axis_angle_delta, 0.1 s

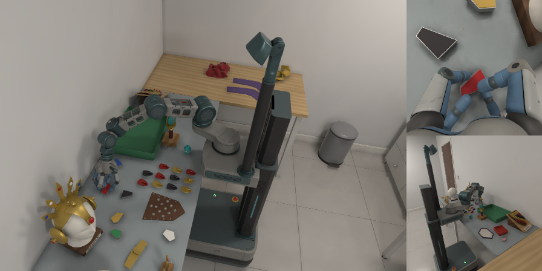R 624 324 780, -3 40 -92, 100 7 0, 39, tips 0 -24 158, 21 0 125, 0 34 159, -21 0 125. Base. Camera 62 1210 2034, 8 -75 -66, -98 -17 8

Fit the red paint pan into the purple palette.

position: 0.0 0.0 -0.1; rotation: -0.35 0.93 0.10 0.1; gripper: 2.8; thumb: 0.0 0.2 0.0; index: 0.0 0.0 0.0; middle: 0.0 -0.9 0.1; ring: 0.0 0.0 0.0
base: 0.0 0.0 0.0
